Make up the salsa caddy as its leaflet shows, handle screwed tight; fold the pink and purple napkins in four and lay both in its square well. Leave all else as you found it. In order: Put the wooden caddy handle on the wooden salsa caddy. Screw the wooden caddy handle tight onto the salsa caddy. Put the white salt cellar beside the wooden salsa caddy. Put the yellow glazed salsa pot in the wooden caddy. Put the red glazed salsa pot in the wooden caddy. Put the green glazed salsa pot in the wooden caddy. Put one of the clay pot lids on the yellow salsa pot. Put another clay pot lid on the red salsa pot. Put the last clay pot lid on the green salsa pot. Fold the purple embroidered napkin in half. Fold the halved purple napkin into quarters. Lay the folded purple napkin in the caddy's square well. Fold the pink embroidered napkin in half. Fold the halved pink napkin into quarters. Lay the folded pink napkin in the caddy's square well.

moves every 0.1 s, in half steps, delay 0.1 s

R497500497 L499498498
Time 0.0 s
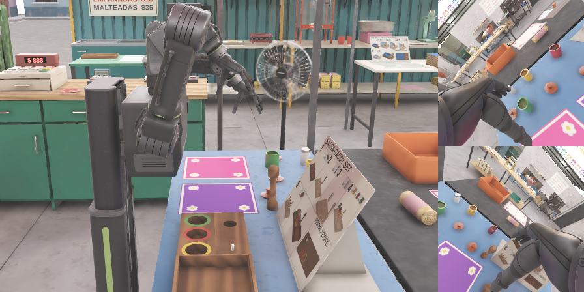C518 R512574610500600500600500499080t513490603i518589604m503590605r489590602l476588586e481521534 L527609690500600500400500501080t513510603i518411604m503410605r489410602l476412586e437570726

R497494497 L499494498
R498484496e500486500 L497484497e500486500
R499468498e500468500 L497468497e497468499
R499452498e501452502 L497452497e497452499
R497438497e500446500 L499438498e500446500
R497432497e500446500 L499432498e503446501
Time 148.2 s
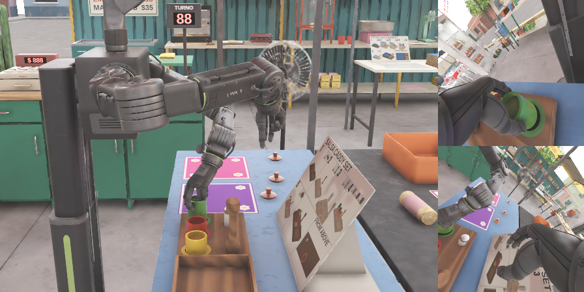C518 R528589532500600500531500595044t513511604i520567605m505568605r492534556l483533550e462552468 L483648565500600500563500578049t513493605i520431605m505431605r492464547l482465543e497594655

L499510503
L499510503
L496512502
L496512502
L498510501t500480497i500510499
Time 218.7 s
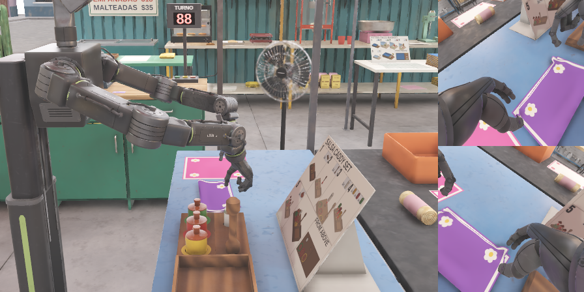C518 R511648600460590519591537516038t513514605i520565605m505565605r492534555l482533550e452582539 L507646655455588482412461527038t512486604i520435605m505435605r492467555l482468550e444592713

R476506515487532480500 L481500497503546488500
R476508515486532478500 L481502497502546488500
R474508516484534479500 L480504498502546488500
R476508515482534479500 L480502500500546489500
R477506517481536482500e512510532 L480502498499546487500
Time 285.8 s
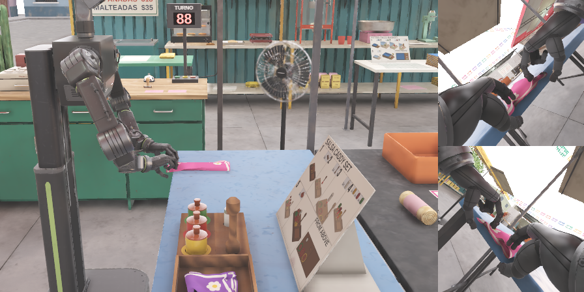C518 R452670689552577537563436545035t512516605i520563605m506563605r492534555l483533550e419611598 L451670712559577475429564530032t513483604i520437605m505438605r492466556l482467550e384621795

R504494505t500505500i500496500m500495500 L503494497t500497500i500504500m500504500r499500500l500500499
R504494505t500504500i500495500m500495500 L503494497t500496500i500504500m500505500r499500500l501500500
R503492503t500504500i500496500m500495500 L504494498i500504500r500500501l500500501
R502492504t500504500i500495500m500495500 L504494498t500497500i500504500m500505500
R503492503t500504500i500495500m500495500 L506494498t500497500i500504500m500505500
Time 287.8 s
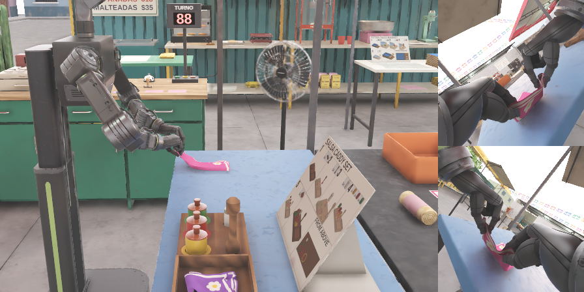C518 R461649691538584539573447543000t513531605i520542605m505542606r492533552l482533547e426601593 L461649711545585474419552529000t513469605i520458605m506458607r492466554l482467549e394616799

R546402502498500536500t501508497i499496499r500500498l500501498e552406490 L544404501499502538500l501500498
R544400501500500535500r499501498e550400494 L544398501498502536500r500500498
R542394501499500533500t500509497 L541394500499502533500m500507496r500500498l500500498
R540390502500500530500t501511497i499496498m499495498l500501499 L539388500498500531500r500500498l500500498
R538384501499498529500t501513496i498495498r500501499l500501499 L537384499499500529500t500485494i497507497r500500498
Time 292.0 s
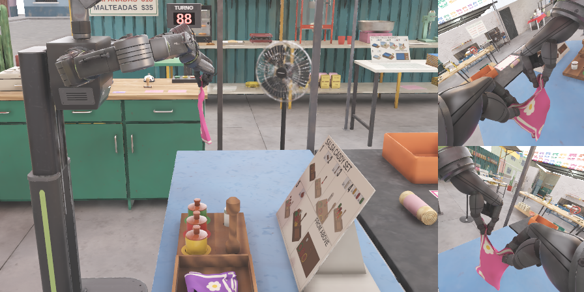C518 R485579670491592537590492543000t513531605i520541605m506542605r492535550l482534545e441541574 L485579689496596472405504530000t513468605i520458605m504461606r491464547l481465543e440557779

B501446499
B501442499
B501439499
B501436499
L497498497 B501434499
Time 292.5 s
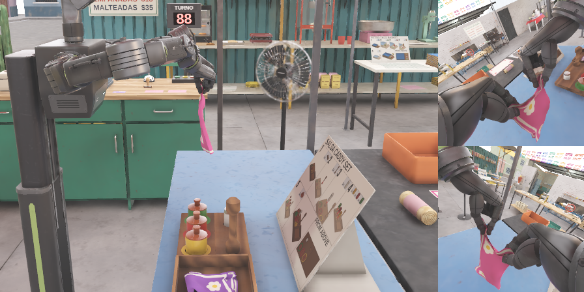C518 R486579639491592538590491543000t513531605i520541605m506542605r492535550l482534545e442541545 L486579658496596472405504530000t513468605i520458605m504461606r491464547l481465543e441557750

B501432499
B501430498
B500429498
B501429499
B501429499
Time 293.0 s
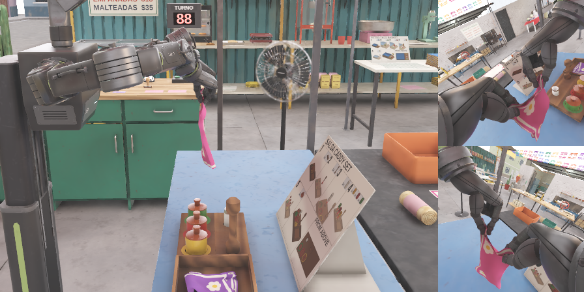C518 R488579602491592538590491542000t513531605i520541605m506542605r492535550l482534545e443541508 L487579621496596473405504530000t513468605i520458605m504461606r491464547l481465543e443557714

B501429498
B501429498
B501431499
B501433499
B501435499
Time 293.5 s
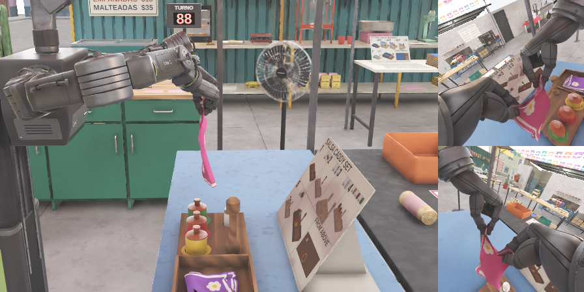C518 R489579564491592538590491542000t513531605i520541605m506542605r492535550l482534545e444541471 L489579583495596473405504531000t513468605i520458605m504461606r491464547l481465543e445557677

B501438499
B500441499
B500445498
B501449499
B501453499
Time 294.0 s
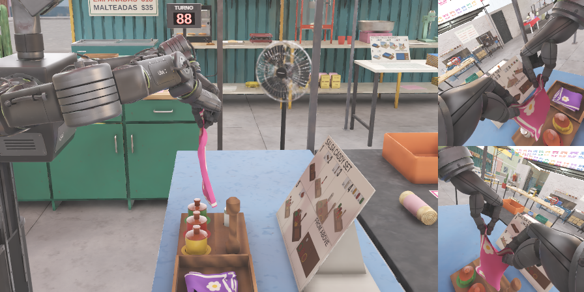C518 R490579532491592538591491542000t513531605i520541605m506542605r492535550l482534545e444541439 L490579552495596473405504531000t513468605i520458605m504461606r491464547l481465543e446557644

B501458499
B500463499
B500468500
B500473500
B501478499
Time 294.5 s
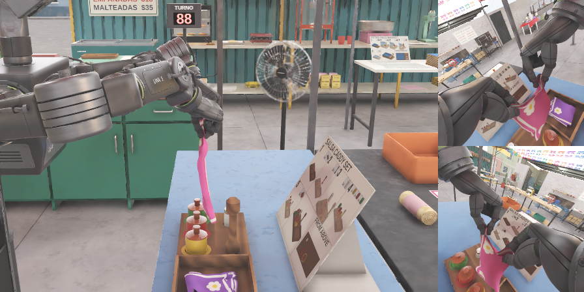C518 R490579512491592538591491541000t513531605i520541605m506542605r492535550l482534545e444541417 L490579531495596473405504531000t513468605i520458605m504461606r491464547l481465543e447557623

B501484499
B500490500
hold
hold
hold
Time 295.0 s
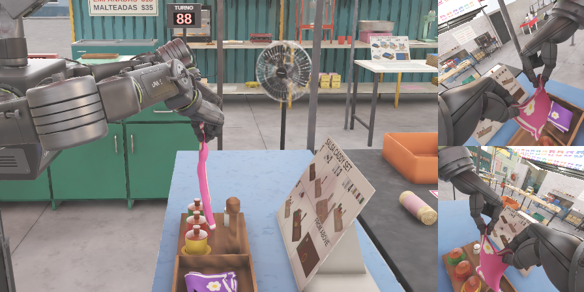C518 R491579506491592538591491541000t513531605i520541605m506542605r492535550l482534545e445541410 L491579525495596473405504532000t513468605i520458605m504461606r491464547l481465543e448557615

hold
hold
hold
hold
hold
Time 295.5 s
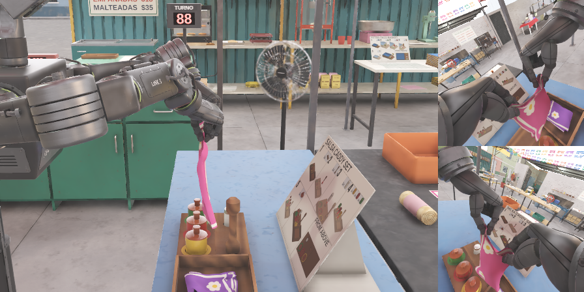C518 R491579506491592538591491541000t513531605i520541605m506542605r492535550l482534545e445541410 L491579525495596473405504532000t513468605i520458605m504461606r491464547l481465543e448557615

hold
hold
hold
hold
R503500486 L504498485
R508500468500502500500 L510498467500502500500e519482474
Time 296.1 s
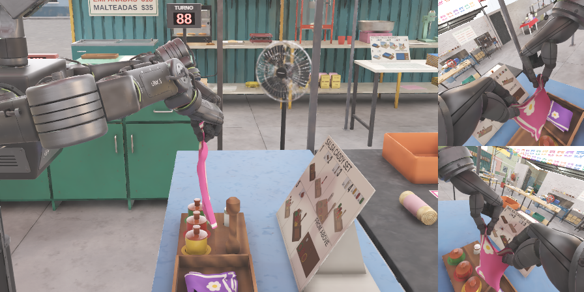C518 R491579506492592538591491541000t513531605i520541605m506542605r492535550l482534545e445541410 L491579526495596473405504532000t513468605i520458605m504461606r491464547l481465543e448557615

R517498438500504500500 L521498438500506500500e537480449
R524498415500506500500 L531500415500508500500e548484429
R530498400500508500500 L537500399500508500500e554490413
R536504397500508500500 L542504397499508498500
R544522411500508500500 L549522411499506498500
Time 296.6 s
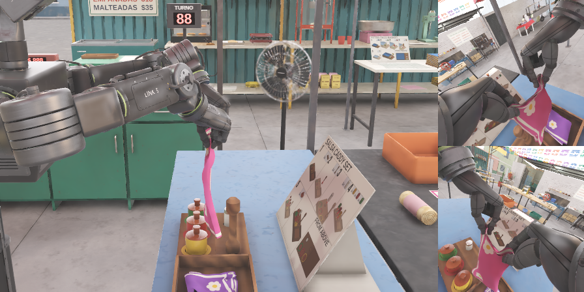C518 R495579492493592538592491538000t513531605i520541605m506542605r492535550l482534545e438544403 L496579511493596473407504536000t513468605i520458605m504461606r491464547l481465543e455554605

R553542431t501510497m499495498 L555542430
R552564460t501511497l500500499 L554566459497502499500
R547578482t501513496i499495498m499494497r500500499e516526506 L547580482
R529584496t501514496r500501498e517524508 L531584495
R513582501t501515495i498494498m499493497l500501499 L513582501499500498500
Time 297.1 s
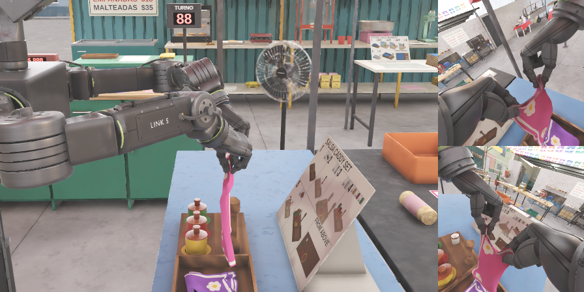C518 R506590480493592539593492536000t513531605i520541605m506541606r492535549l482534544e435551399 L507590499493596473408504538000t513468605i520458605m504461606r491464547l481465543e461559591

R498580501t501516494m499493496l500501499 L498580501
R487576501t501514495m499493497r500500499l500501499 L487578499
R476574500t501510497i499496499m499495498 L476576500500498500500
R464570498t500509498r500500501l500500501 L462572499
R449564498500496500500m500496498r500499502l501499501 L445564500500496500500e491534510
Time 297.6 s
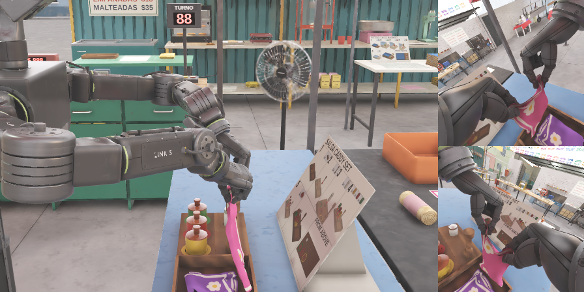C518 R505607480494592538593492535000t513531605i520541605m505541606r492536547l482535543e436556400 L506606499493596473407504538000t513468605i520458605m504461606r491464547l481465543e461568591

R436558497500494500500l501499502 L434558498500494500500
R431556497500494500500t501510497m500495498 L429556496500494500500
R433558496500494500500 L428558494500494500500
R441564495500494500500 L435564496502494499500
R448570496498492501500e485522491 L444570496503494501500
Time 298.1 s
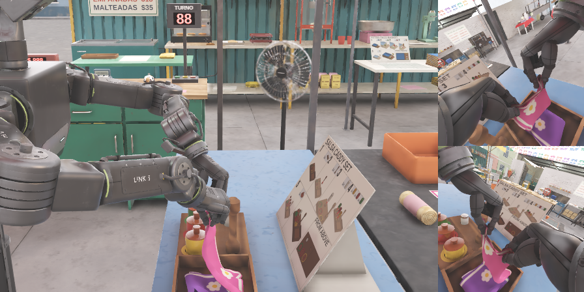C518 R493619479493592538592491539000t513531606i521541605m506541607r492535549l482534545e431562396 L493619498495596473406504534000t513468605i520458605m504461606r491464547l481465543e459576593

R457574497e491522495 L452574495504494500500
R462574499496494500500 L458574494506494499500
R471566498496494500500 L467566495506494499500
R478554499 L475552498506496499500e495526485
R485534500 L484532498e500512489
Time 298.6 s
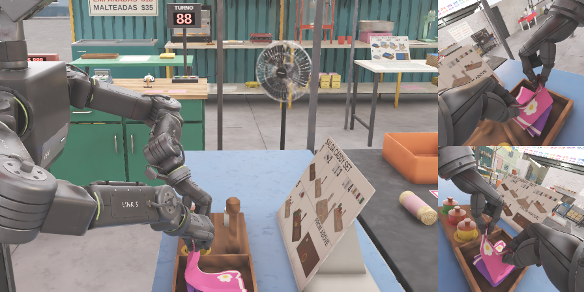C518 R485634478491593536590492543000t513531606i520541605m506541607r492535549l482534545e428567395 L485634497496597476405503530000t513468605i520458605m504461606r491464547l481465543e457586591

L490516502
hold
hold
hold
L498498501
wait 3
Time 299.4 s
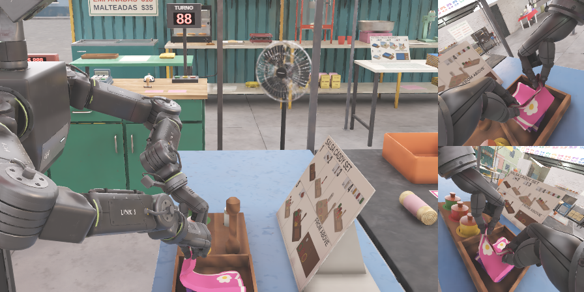C518 R484637478491593536590492543000t513531606i520541605m506541607r492535549l482534545e428570395 L483637497496597477405503530000t513468605i520458605m504461606r491464547l481465543e457588590

R497498503
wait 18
R501500502500498500500 L501500502501498502500
R511504504498496505500 L510506502502496506500
R524512505495496509500 L521512504507494510500
R542520506493494514500 L537520506509492516500
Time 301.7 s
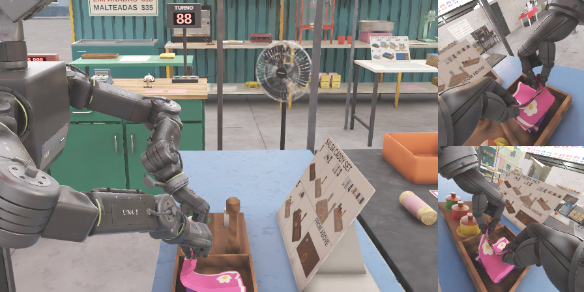C518 R485638478489593535589494545000t513531606i520541605m506541607r492535549l482534545e429569395 L484638497495597478404501528000t513468605i520458605m504461606r491464547l481465543e457588589

R553528507491492519500t500511497i498496499 L548528505512490519500
R560532507490494522500t501512496i498495498m499494496 L554534505514490522500
R561534506489496520500t501513496m499493496r500500499l500500499 L554536505514492522500
R557538506491500519500t501514495i498493497r500501498 L554538503514494522500
R553540505491500519500t501515495m499492496l500501498 L551540502513494520500
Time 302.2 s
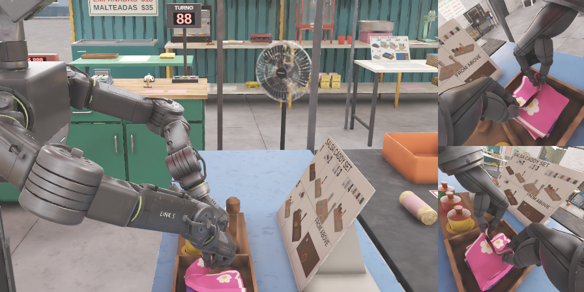C518 R496644479475592529587509548000t513532605i521541605m505542606r492535549l482534545e442566404 L494644498481597486404484522000t513468605i520458605m504462606r491464547l481465543e459587583

R546540506492502517500t501517494e543526553 L546540502512496517500
R542536506494502511500i497493497e537528549 L540538502508496514500
R535532505495502509500 L534532503504498509500
R526528504t501516494 L528526503502498506500t500485495
R514518503497500503500t501510496i498498499m500497497r500500501l500499501 L514516503t500491497i499502499m501501498r500500501l500500501
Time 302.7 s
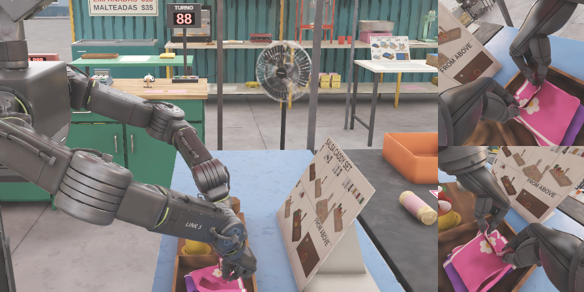C518 R505652479465590525586520547000t513532605i521541605m505541606r492536548l482535543e450571414 L503652498470595492406472518000t513468605i520458605m504462606r491464547l481465543e460588573

R503508501t500499499i500508501m501507499r500499504l501498503 L503508501t499502499i500492501m501490500r501502505l501502504
R496500500t500491499i500513501m501514499r500498507l501498506 Lt499510500i501487500m501486499
R492496501t500488500i500514501m500515500l500499505 L492498501t499512500i500487500m501484500r500501506l500501503
R492496501t500491500i499510499m500509500r500499504 Li500491499r500500504
R492494501i499504499 L492494501t500504500m500495500r500500503l500500501
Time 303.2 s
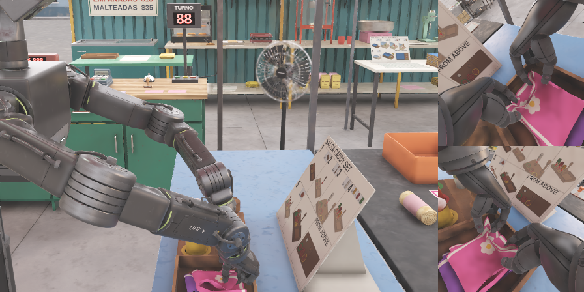C518 R506654479464590524586522547018t513524604i521555606m505555605r492534554l482533549e451573416 L504654498470595493406471518018t513476605i520445606m505446605r492466553l482466547e460589571

R492482501501500493500l500500501 L494484501501502493500i500499500l500500501e504486505
R494470501503498486500 L494470501503504486500l500500501
R494458502502498475500 L494458501503506477500l500500501
R496454502502496471500 L494454502502506471500l501501502
R499464503503496466500 L499464503502508469500
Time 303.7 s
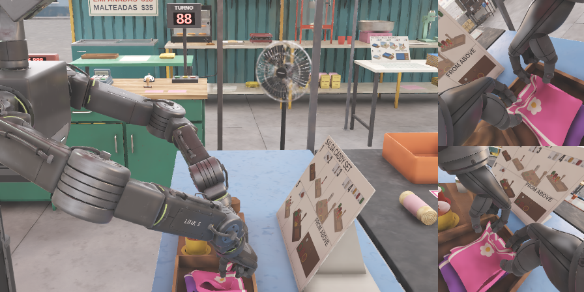C518 R505649479472593525587513548022t513522604i520557605m505557605r492534555l482533550e449570413 L504649498478597494404479519023t513478605i520443605m505443605r492466555l482467548e461586573

R501480502503496466500 L503478501503508466500
R503492503503496466500 L505492502503510466500
R504500505503496466500 L505500502503508466500
R502502506505494465500 L505502502503508466500
R503504503505494465500 L504506500503508466500
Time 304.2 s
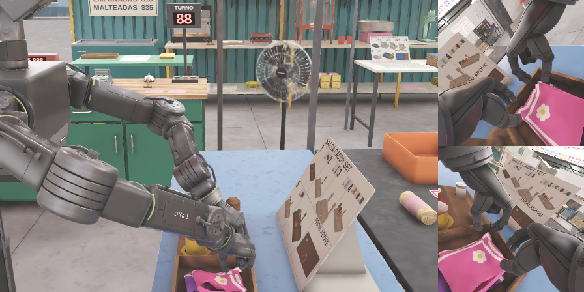C518 R507646479495597526586492550022t513522604i520557605m505557605r492534555l482533550e446568409 L506646498501600497403502525023t513478605i520443605m505443605r492466555l482467550e461585577

R503516503504496470500 L503518501502508471500e494516501
R503534501502498475500 L501534502501506478500e492522497
R501550502 L501550502501504487500e490528491
R500558500 L501558502e488532488
R498556501 L499556503e489532485
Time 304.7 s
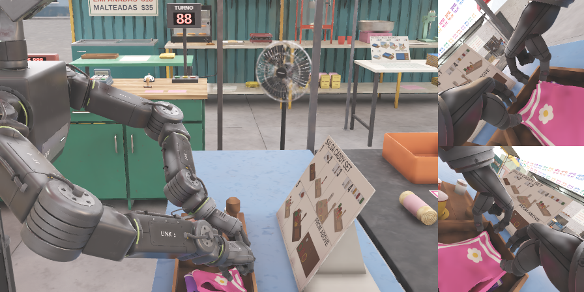C518 R509652479511596527582476552022t513522604i520557605m505557605r492534555l482533550e440581406 L507652498518598498406518529023t513478605i520443605m505443605r492466555l482467550e459589577

R498548501 L497546503e491526489
R496530502 L496530502e492518492
R498510501 L499510503e498506494
R496488502 L498488501
R499464503 L496466502
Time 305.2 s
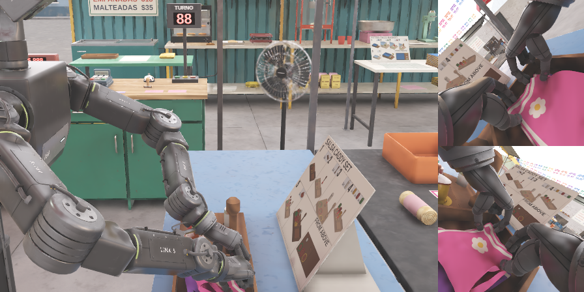C518 R509660479511595528582475552022t513522604i520557605m505557605r492534555l482533550e439587408 L507660498519598498406519529023t513478605i520443605m505443605r492466555l482467550e457594575

R494434502 L494434502
R490410502499500503500 L490408502498500501500e517452523
R475392502501502508500 L477392503494500507500e517444530
R457388501502506514500e490416467 L461388502493500514500e515440535
R442388501504508520500 L447388503491500519500e512442536
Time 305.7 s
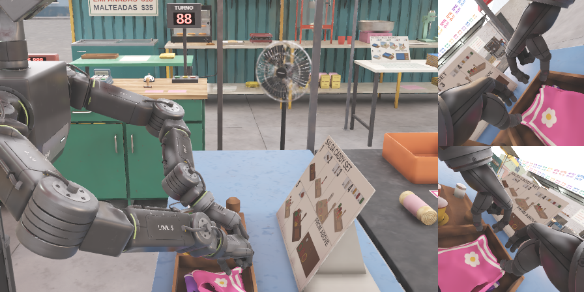C518 R507644479510596528583477551022t513522604i520557605m505557605r492534555l482533550e439579404 L505644498517598496406518529023t513478605i520443605m505443605r492466555l482467550e460587578

R431392502504508524500 L438390503488502523500e508446534
R427394503505508526500 L434392503489502524500e506444534
R427400503503506527500 L434398503489502524500e507428532
R440416502503504523500 L444416502490502522500e507430521
R453438503504502518500 L458436503492502517500e506434513
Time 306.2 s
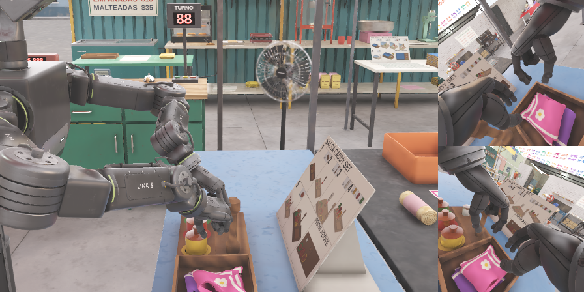C518 R493623479496595530588489545022t513522604i520557605m505557605r492534555l482533550e433564397 L493623498502599488404505529023t513478605i520443605m505443605r492466555l482467550e462575585

R473462503 L475462502496502511500
R486482502501502506500
hold
hold
R497498503
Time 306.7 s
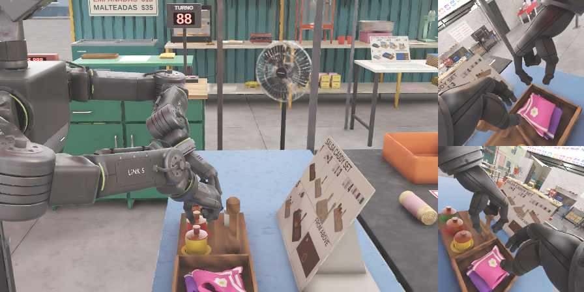C518 R489617479491595531590494544022t513522604i520557605m505557605r492534555l482533550e430560395 L489617498496599486404500530023t513478605i520443605m505443605r492466555l482467550e462567587

hold
hold
hold
L497498503
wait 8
R498500501 L496502502t500499500i500501500
R498514501498498496500t500505500i500495500m500495500 L496514502503498497500t500495500i500506500m500505500
R496532502498496490500 L494532501505498491500
R496560502497492484500i500495500m500495500 L491560500509496485500t500495500i500506500m500505500e506512473
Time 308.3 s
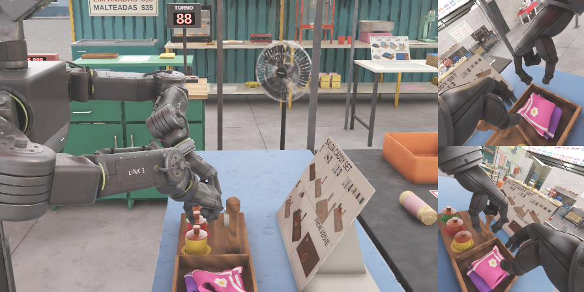C518 R489617479491595531590494544020t513523604i520556605m505556605r492534555l482533550e430560395 L488617498496599486404501529020t513477605i520445606m505444605r492466555l482467550e462567587

R496582502495490478500t500504500i500495500m500495500 L488584498511496480500t500495500i500506500m500505500e507516462
R496598500495488474500t500504500i500495500m500495500 L488598497514494477500t500495500i500506500m500505500e509522450
R494602501495486474500i500495500m500495500 L488602497516494476500t500495500i500506500m500505500e505538447
R492602501495486474500t500504500i500495500m500495500 L488600497516496476500t500495500i500506500m500505500e502548449
R492594501497488477500t499504500i500495500m500495500 L488594498515496478500t500495500m500505500e497554453
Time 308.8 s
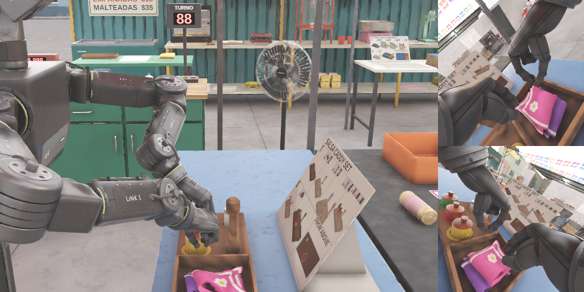C518 R489633479503596528584483551005t513530604i520547605m505547605r492534555l482533550e430569396 L487634498510599494404511527003t513469605i520454606m505452605r492466555l482467550e463571580

R494582501497492484500t499504500i500496500m500496500 L491580500511498484500t500497500m500501500e495548463
R496566500498496490500t500504500 L494566501t500494498i499503499m500503499
R496556502499498494500t500502499i500497499m500498499 L494554502t501490496i499504498m500505498r500500498l500500498
R497550503t501507498i499495498m500496498r500500499l500500499 L496550502501500497500m500504498l501500498
R499548503t501511496i498494498m499494497r500500497l501500498 L496550502t501496498i499501499m500502499r500500497l501500498
